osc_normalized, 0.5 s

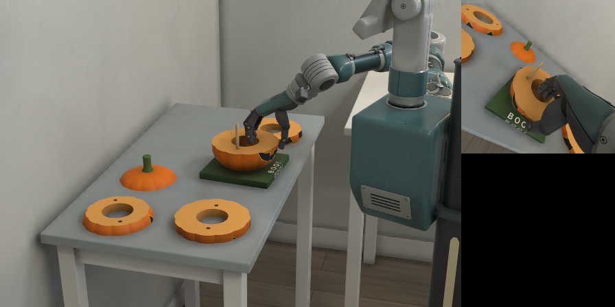R 463 -130 89, 10 4 -99, 94 32 11, 62, tips 15 8 124, 21 85 125, 4 85 125, -12 86 122, -28 89 109. Base. Camera -503 1350 841, 54 -74 -41, -81 -58 -2

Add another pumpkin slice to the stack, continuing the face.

[-0.082, 0.214, 0.470, 0.000, 0.000, 0.000, -0.37, 0.000, 0.000, 0.000, 0.000, 0.000, 0.000, 0.005, 0.007, 0.005, 0.000, 0.000, 0.000, 0.000, 0.000, 0.000, 0.000, 0.000, 0.000]
